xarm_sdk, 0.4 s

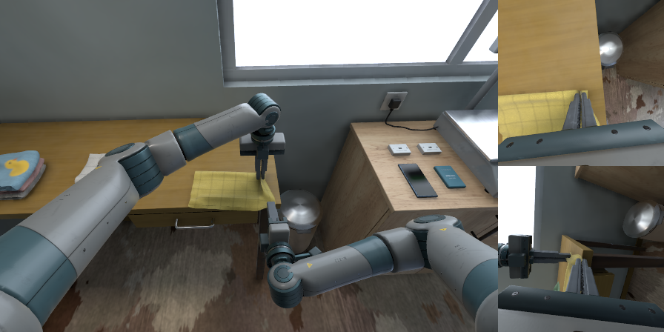R 524 -92 844, 95 -1 -33, -33 0 -95, 3. L 644 -69 854, 0 0 -100, -1 -100 0, 4. Base. Head -3 49. Camera 133 -5 1489, 66 -3 -75, -5 -100 0
right.set_servo_cartesian([523.8, -92.2, 844.4, -109.1, -0.1, -90.4])
right.set_gripper_position(19)
left.set_servo_cartesian([644.4, -69.0, 853.8, 179.7, 0.2, -0.4])
left.set_gripper_position(27)
base.move(0.0, 0.0, 0.0)
head.move(-2.9, 48.7)

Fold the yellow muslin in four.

right.set_servo_cartesian([522.6, -96.7, 847.5, -109.7, -2.1, -89.9])
right.set_gripper_position(1)
left.set_servo_cartesian([644.5, -70.2, 856.6, 179.9, 0.2, -0.4])
left.set_gripper_position(39)
base.move(-0.2, -0.2, 0.0)
